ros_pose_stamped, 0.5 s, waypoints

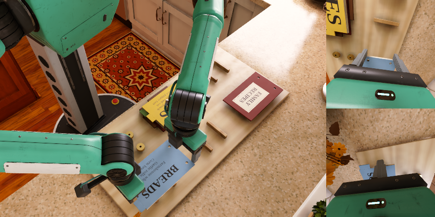R 593 -326 1003, 1 -1 -100, -99 15 -1, 0. L 636 -131 1002, 1 2 -100, 99 -15 1, 78. Base. Camera 830 -475 1751, -36 46 -82, 79 62 0
right_pose: {position: {x: 0.5930, y: -0.3257, z: 1.0025}, orientation: {x: 0.652, y: -0.758, z: 0.007, w: 0.002}}
right_gripper: {position: 0.0000}
left_pose: {position: {x: 0.6358, y: -0.1312, z: 1.0020}, orientation: {x: -0.757, y: -0.653, z: -0.009, w: 0.003}}
left_gripper: {position: 0.0781}
base: {forward: 0.0000, left: 0.0000, turn_left: 0.000}

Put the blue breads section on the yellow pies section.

right_pose: {position: {x: 0.5442, y: -0.2312, z: 1.0303}, orientation: {x: 0.650, y: -0.760, z: 0.003, w: 0.001}}
left_pose: {position: {x: 0.5851, y: -0.0470, z: 1.0287}, orientation: {x: -0.756, y: -0.655, z: -0.003, w: -0.002}}
left_gripper: {position: 0.0780}
base: {forward: 0.0003, left: 0.0000, turn_left: 0.000}
